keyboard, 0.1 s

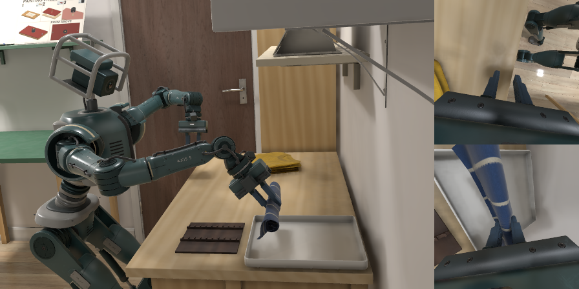R 124 476 1233, 61 78 -10, 77 -62 -13, 18. L -123 475 1879, -5 96 -26, -98 -1 18, 30. Base. Camera 591, -1 24 97, 100 6 0

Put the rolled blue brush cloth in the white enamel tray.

R> x4
